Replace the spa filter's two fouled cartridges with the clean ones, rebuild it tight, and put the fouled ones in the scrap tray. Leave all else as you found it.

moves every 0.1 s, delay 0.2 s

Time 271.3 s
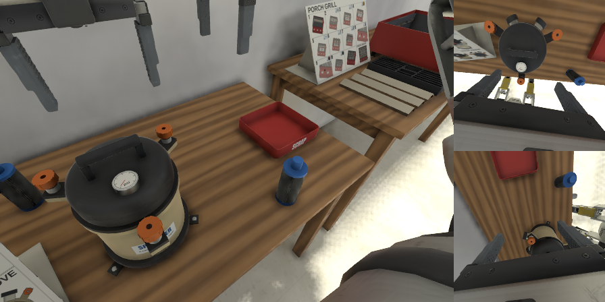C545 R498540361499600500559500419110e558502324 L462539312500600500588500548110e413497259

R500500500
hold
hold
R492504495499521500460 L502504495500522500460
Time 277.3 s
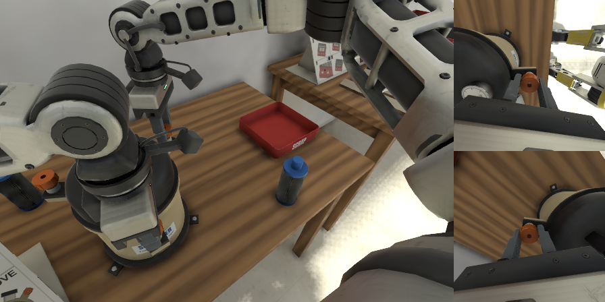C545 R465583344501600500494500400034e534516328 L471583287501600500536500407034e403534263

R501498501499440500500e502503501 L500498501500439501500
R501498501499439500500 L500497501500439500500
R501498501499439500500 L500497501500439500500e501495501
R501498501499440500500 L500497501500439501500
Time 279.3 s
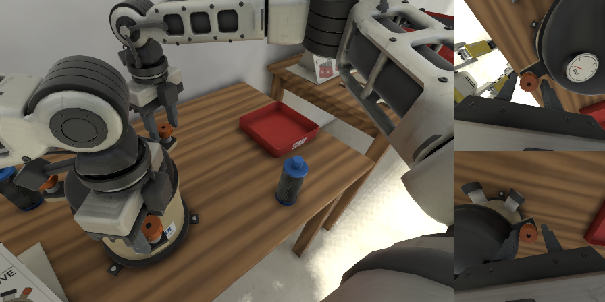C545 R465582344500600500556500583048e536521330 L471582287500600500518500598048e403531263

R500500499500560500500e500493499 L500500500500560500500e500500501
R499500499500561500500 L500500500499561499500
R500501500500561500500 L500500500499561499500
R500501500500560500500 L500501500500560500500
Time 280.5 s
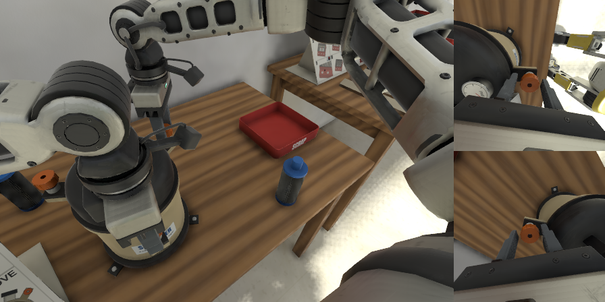C545 R465583344500600500492500400048e534516329 L471583287500600500533500405048e403534263

R500500500500560500500 L500500500500561499500e499498499
R500501500500560499500 L500501500500561499500
R500500500500561499500 L500500500500560500500
R500500500501561500500 L500500499500560500500
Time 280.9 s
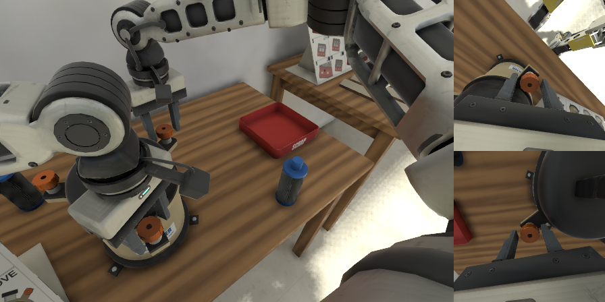C545 R465583344500600499417500444048e534514328 L471583287500600500447500415048e403534263

R500500500500560500500 L500500500500561500500
R500500500500560500500e496489495 L500501500500561500500
R500500500500561500500 L500500500500560500500
R500500499500561500500 L500500500500560499500
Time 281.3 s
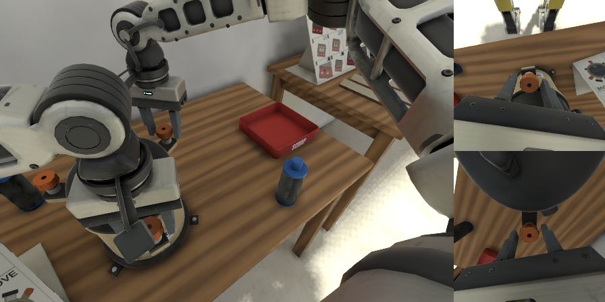C545 R465583344500600500404500529048e533511327 L471584287500600500401500488048e403535263

R500500499500556500500 L500500500499557499500e500497500
R500500500500535500500 L500500500499536500500
R500500500500513499500 L500500500500513500500
hold
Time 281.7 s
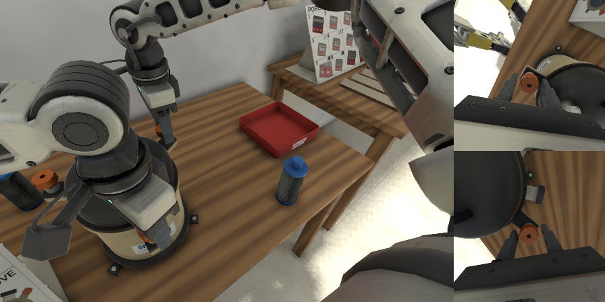C545 R465582344500600500457500590048e531505325 L471582287500600499424500565048e403534263

R500500500500500500500 L500500500500500500500
hold
R500500500500500500460 L500500500500500500460
R500500500500500500460 L500500500500500500460
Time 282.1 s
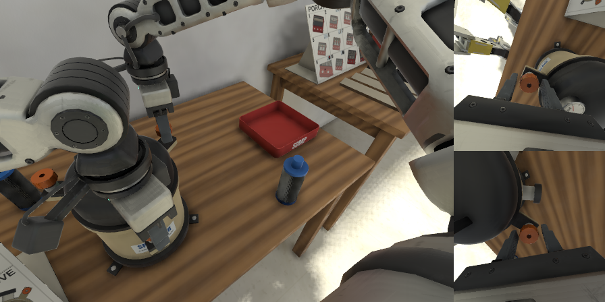C545 R465582344500600500462500592048e531505324 L471582287500600500428500569048e403533263

R500500500500500500460 L500500500500500500460
R500500501500500500490
R500500501500496500490 L500500500500496500500
R500500501500475500490 L500500500500475500500
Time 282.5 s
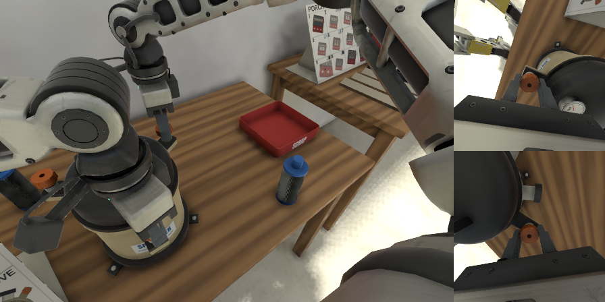C545 R465582344500600500462500592034e531505324 L471582287500600500428500569035e403533264

R500500500500453500500 L500500500501453501500
R500500500500442500500 L500500500501442501500
R500499500500440500500 L500499500501440501500
R501499500500439500500 L500499500500439501500e500496501
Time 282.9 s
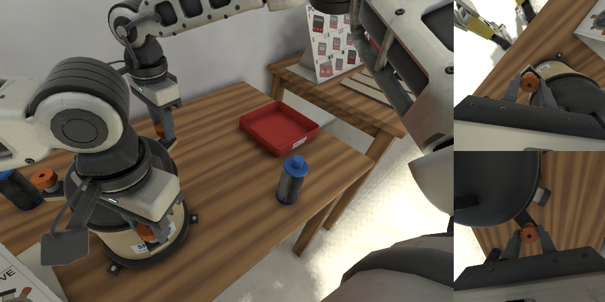C545 R465582344500600500425500566034e532507325 L471582287500600500404501530035e403533263

R501499500500439500500 L500499500500439501500
R501499500499439500500 L500499500500439501500
R501499500499439500500 L500499500500439501500
R501499500500440500500e502506502 L500499500500439501500e502494501
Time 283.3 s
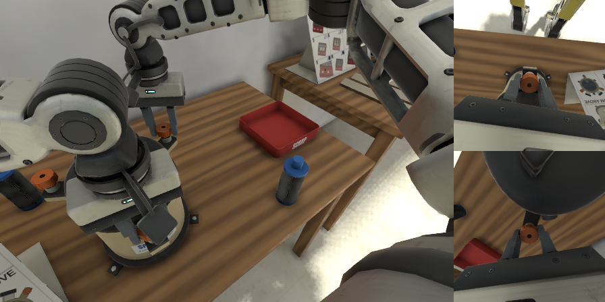C545 R465582344500600500402500482034e533511327 L471582287501600500417501444035e403533263

R501499500500440500500 L500499500500439501500
R501499500500439500500 L501499500499440501500
R501499501500439500500 L501498500499440501500
R501498501500440500500 L500498500499439501500
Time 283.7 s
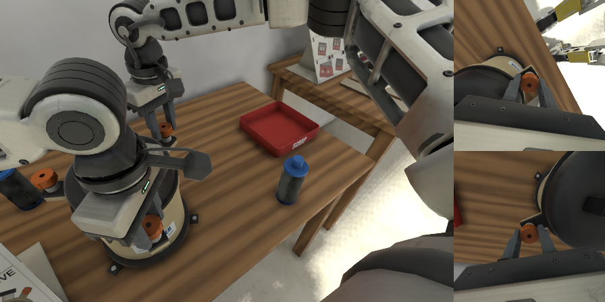C545 R465582344500600500452500412034e534514328 L471582287501600501492501400035e403532263

R501498501499440500500e500504501 L500498501499439501500
R501498501499439500500 L500498501499439501500
R501498501499439500500 L500498501500439500500e501492500
R501498501499440500500 L500498501500439500500
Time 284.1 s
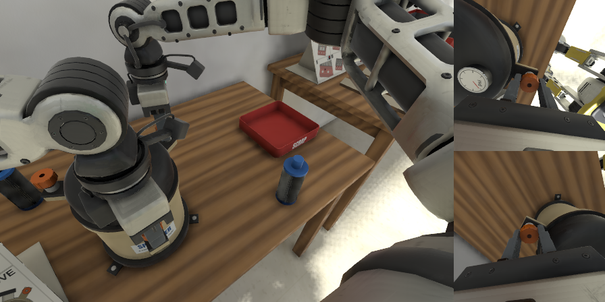C545 R465582344500600500538500407034e535517329 L471582287500600500572500431035e403531263

R501498501499440500500e501504501 L500498501500439500500
R501498501499439500500 L500497501500439500500
R501498501500439500500 L500497501500439500500
R501497501500440500500 L500497501500439501500
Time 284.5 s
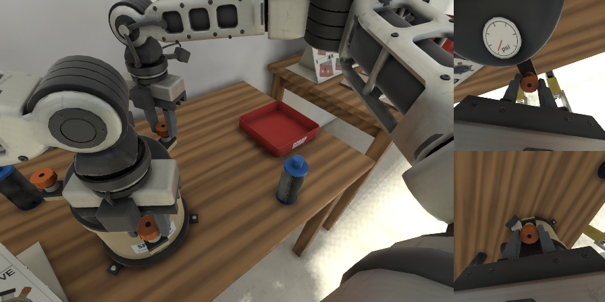C545 R465582344500600500596500472034e536519329 L471582287500600500599500513035e403529263

R500497501500440500500e500501500 L500497501500439501500
R500497501500439500500 L499497501500439501500
R500497501500443500500 L499497501500444501500
R500497501500464500500 L499497501500464501500
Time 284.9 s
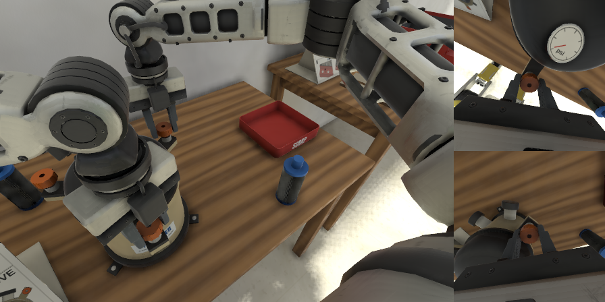C545 R465582344500600500582500557034e536521330 L471582287500600500552500586035e403528263

L499497501500486501500
hold
hold
R500497501500500500514 L499497500500500501513
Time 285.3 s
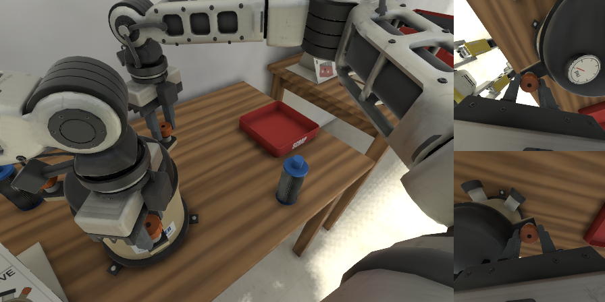C545 R465582344500600500551500586034e536522330 L471582287501600500511500599035e403527263

hold
L500498500
hold
R500501500500505500500 L500501500500505500500
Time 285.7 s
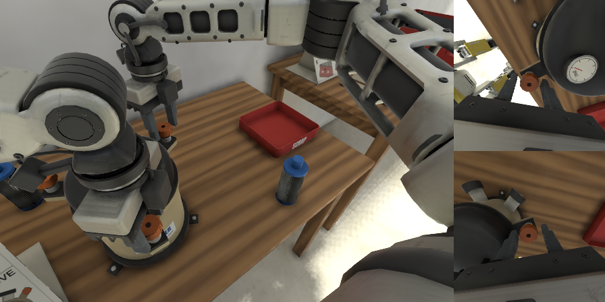C545 R465581344500600500551500586048e536522330 L471581287500600500511500599048e403527263

R500501500500525500500 L500501500500525500500
R500500500500547500500 L500500500500547500500
R500500500500558500500e499493499 L500500500499558500500e500501500
R500500499500560500500 L500500499499561500500
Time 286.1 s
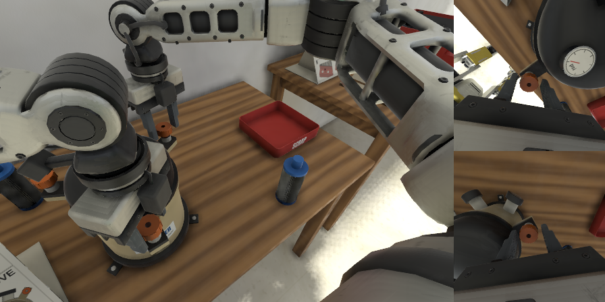C545 R465581344500600500570500571048e536522330 L471581287500600500535500594048e403527263

R500500499500561500500 L500500500500561500500
R500500500500561500500 L500501500500561500500
R500500500500561500500 L500500500500560500500
R500500500500560500500e500492498 L500500500499560500500
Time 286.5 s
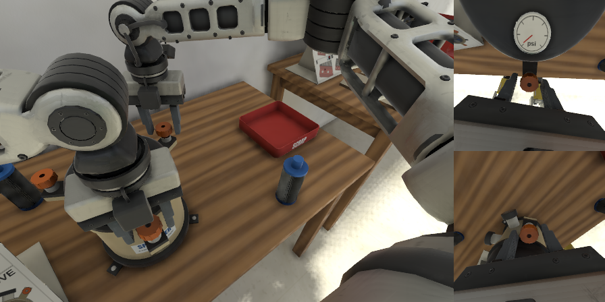C545 R465581344500600500600500490048e536520330 L471581287500600500595500532048e403529263

R500500500500560500500 L500500500499561500500e500499500
R500500500500561500500 L500500500500561500500
R500500500500561500500 L500500500500560500500
R500500500500560500500 L500500500499560500500
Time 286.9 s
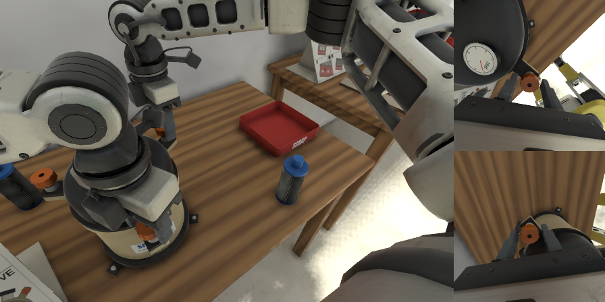C545 R465581344500600500555500417048e535517329 L471581287500600500584500446048e403529263

R500501500500560500500 L500501500499561500500
R500500500500561500500e498491498 L500501500500561499500
R500500500500561500500 L500500500500561499500
R500500500500561500500 L500500500500560500500
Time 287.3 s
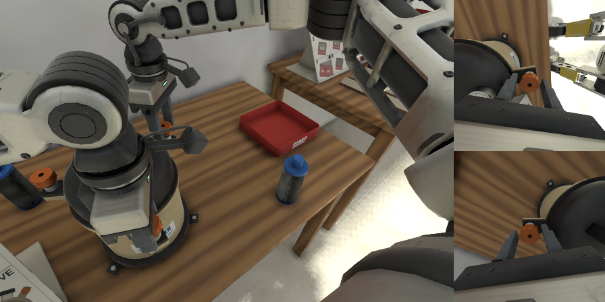C545 R465581344500600500470500405048e535515328 L471581287500600500511500401048e403531263

R500501500500560500500 L501500500500560500500e501501501
R500500500500560500500 L501500500500561500500
R500500500500561500500 L500500499500561500500
R500500500500561500500 L500501499500561500500
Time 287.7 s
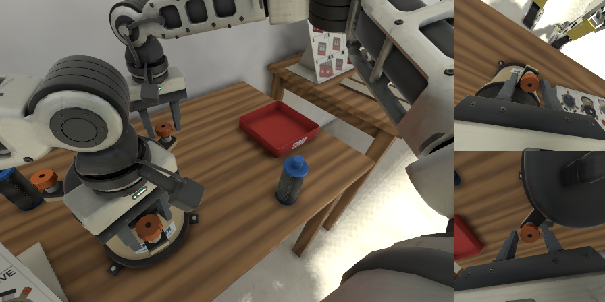C545 R465582344500600500407500464048e534512327 L471582287500600500430500429048e403533263

R500500500500560500500e495491496 L500500500500560500500
R500501500499560500500 L500500500500560500500e500498501
R500500500500561500500 L500500500499561500500
R500500500500557499500 L500500500499557500500
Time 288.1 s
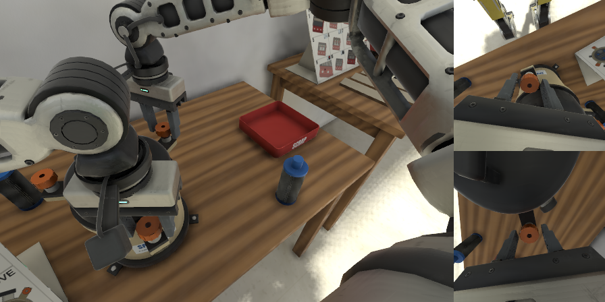C545 R465582344500600500413500550048e533509326 L471582287500600500401500510048e403533264

R500500500500536499500 L500500500500536499500
R500500500500513500500
L500500500500502500500
hold
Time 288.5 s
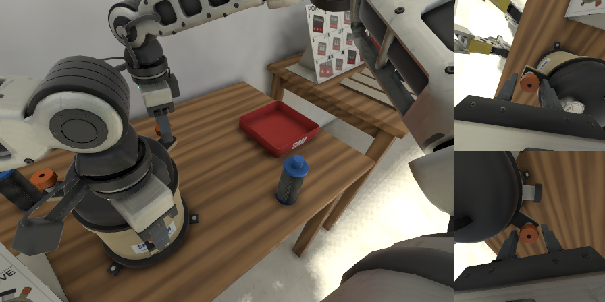C545 R465582344500600500462500593048e531506325 L471582287500600500427500569048e403534264

R500500500500500500460 L500500500500500500460
R500500500500500500460 L500500500500500500460
R500500500500500500460 L500500500500500500464
hold
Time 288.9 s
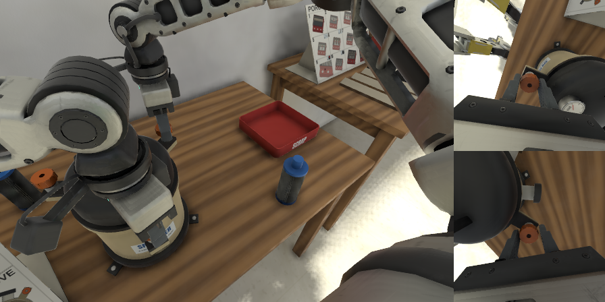C545 R465582344500600500462500593035e531506325 L471582287500600500428500569035e403534263

R500500500500496500500 L500500500500496500500
R500500500500475500500 L500500500500475500500
R500500500500452500500 L500500500500452500500
R499500500500442500500 L500500500500442500500e499497500
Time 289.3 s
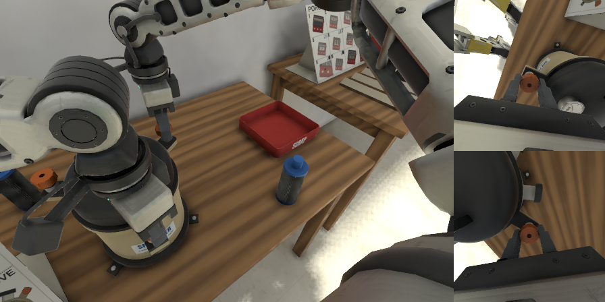C545 R465582344500600500456500590035e531506325 L471582287500600500423500564035e403534263

R499499500500440500500 L500500500500440500500
R500499500500439500500e503507503 L500500500500439500500
R500499500500439501500 L500500500500439501500
R500499500500440500500 L500499501500439501500
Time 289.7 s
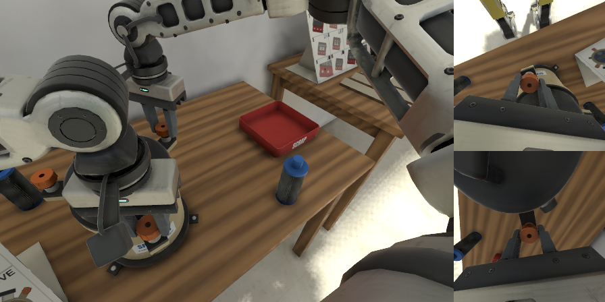C545 R465582344500600500404500527035e533510326 L471582287500600500401500485035e403533263

R500499500500440500500 L500499501501439501500
R500499500499439500500e501506502 L500499501501439501500e501495500
R500499500499439500500 L500499501500440501500
R500499500500439500500 L500499501500440501500
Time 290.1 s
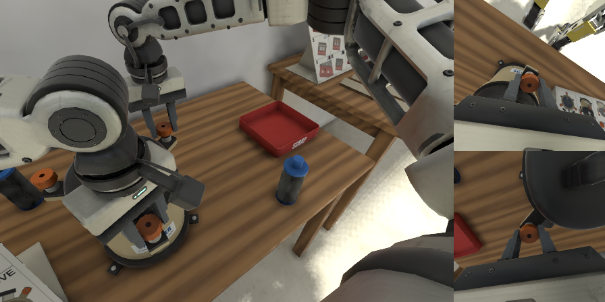C545 R465582344500600500418500442035e534513328 L471582287500600500450500414035e403533263

R500499500500439500500 L500499501500439501500
R501498500499440500500 L500499501500439501500
R501498500499440500500e502503501 L500499501500439501500e502494500
R501498500499439500500 L500498501500439501500
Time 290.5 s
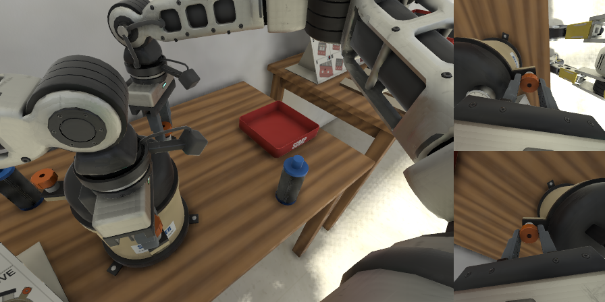C545 R465582344500600500494500400035e534516329 L471582287500600500535500406035e403532263

R501498500499439500500 L500498501500439501500
R501498500499439500500 L500498501500439501500
R501498501500440500500 L500498501500439501500
R501498501500440500500 L500498501500439501500e500494500
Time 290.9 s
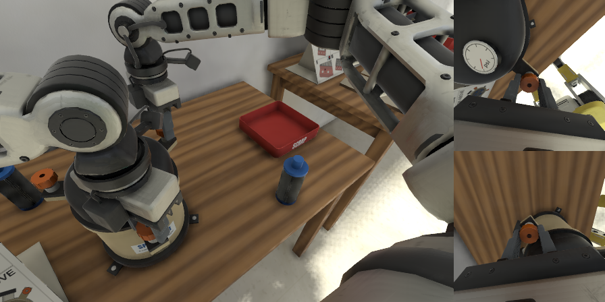C545 R465582344500600500574500433035e535518329 L471582287500600500595500469035e403530263

R501498501500439500500 L499498501500440501500
R501497501500439500500e501500500 L499498501500440501500
R500497501500439500500 L499498501500439501500
R500497501500439500500 L499497501500439501500e501492500
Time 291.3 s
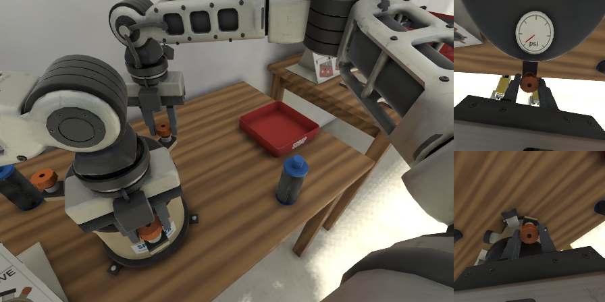C545 R465582344500600500599500516035e536521330 L471582287501600500584499554035e403529263

R500497501500444500500 L499497501500443501500
R500497501500465500500 L499497501500464501500
R500497501500486500500 L499497501500486501500
hold
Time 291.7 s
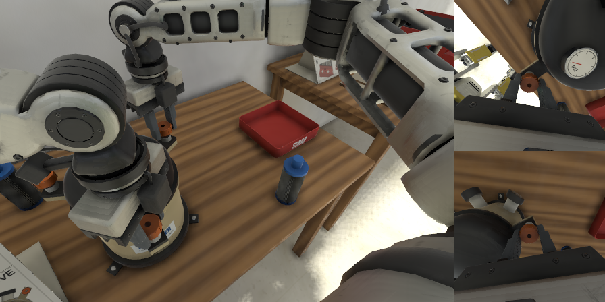C545 R465582344500600500555500583035e536522330 L471582287501600500516500599035e403527263

hold
R500497501500501500513 L499497501499500501513
hold
hold
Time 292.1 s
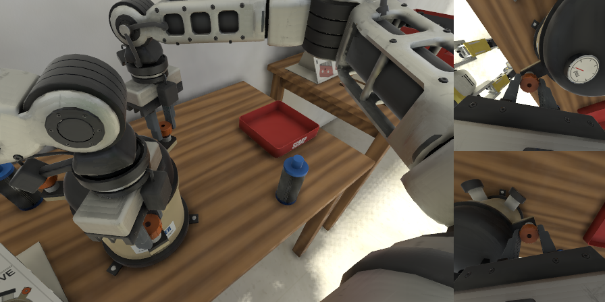C545 R465582344500600500550500586037e536522330 L471582287501600500511500599035e403527263

hold
R500501499500504500500 L500501500500505500500
R500501499500525500500 L500501500500525500500
R500501500500547500500 L500500499500547500500
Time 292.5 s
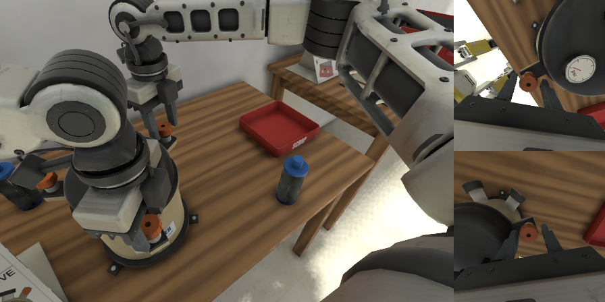C545 R465581344500600500551500586048e536522330 L471581287500600500511500599048e403526263

R500500500500558500500e498493499 L500500499500558500500
R500500500500560500500 L500501500500561500500
R499500500500561500500 L500500500499561500500
R500500500499561500500 L500500500499560500500e500500500
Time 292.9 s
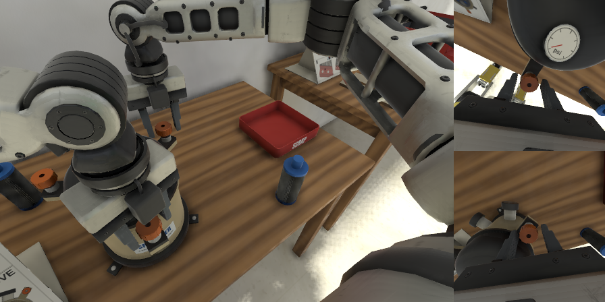C545 R465581344500600500594500535048e536521330 L471581287500600500571500570048e403528263

R500500500500561500500 L500500500499560500500
R500500500500560500500e499494499 L500500500500561500500
R499500500500560500500 L501500500500561499500
R500500500500561500500 L500501500500561499500
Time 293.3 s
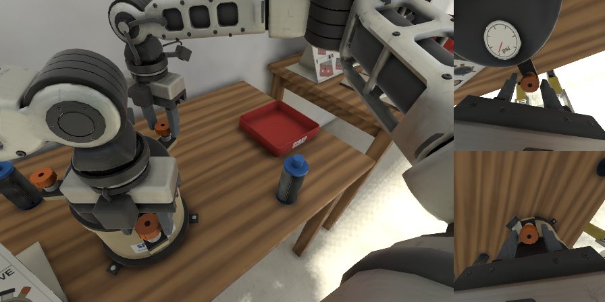C545 R465581344500600500591500458048e536519329 L470581287499600500600501500048e403528263

R500500500500561500500 L500501500499561500500
R500500500500560500500e498492498 L500500500500560500500
R500500500500560500500 L500500500500560500500
R500500500500561500500 L500500500500561500500
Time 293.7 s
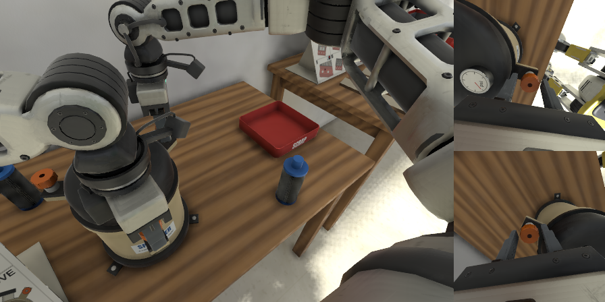C545 R465581344500600500514500401048e535517329 L471581287500600500553500415048e403531263

R500500500500561500500 L500500500500561500500e500499500
R500500500500561500500 L500500500500560500500
R500500500500560500500 L500500500500560500500
R500500500500560500500e497491497 L501501500500561500500
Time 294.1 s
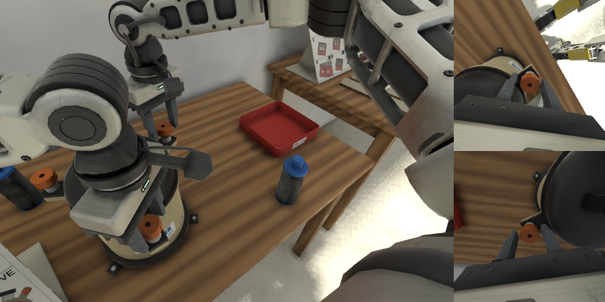C545 R465581344500600500431500427048e534514328 L471581287500600500467500406048e403532263

R500500500500561500500 L500501500499561500500
R500500500500561500500 L500500499499561500500
R500501500499560500500 L500500500500560500500
R500501500499560500500e495490496 L500500500500560499500
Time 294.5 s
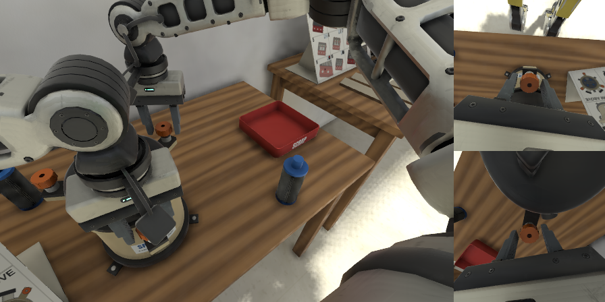C545 R465581344500600500400500508048e533511327 L471582287500600500406500467048e403533264

R499500500500561499500 L500500500500561499500
R500499500500557499500 L500501500500557500500
R500500500500536500500 L500501500500536500500
hold
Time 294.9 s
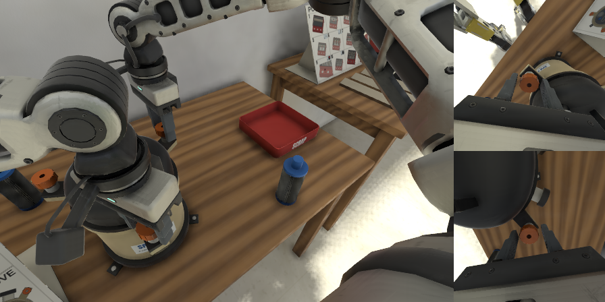C545 R465582344500600500443500582048e532507325 L471582287500600500415500552048e403534263

L500500500500502500500
hold
R500500500500500500460 L500500500500500500460
R500500500500500500460 L500499500500500500460
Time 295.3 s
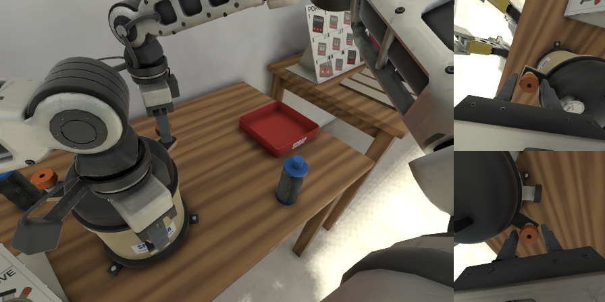C545 R465582344500600500462500592048e531506325 L471582287500600500428500569048e403535263

R500500500500500500460 L500499500500500500460
R500500501500500500490 L500500500500499500490
R500500501500496500490 L500499500500495500490e499495500
R500500500500475500490 L500499500500475500490
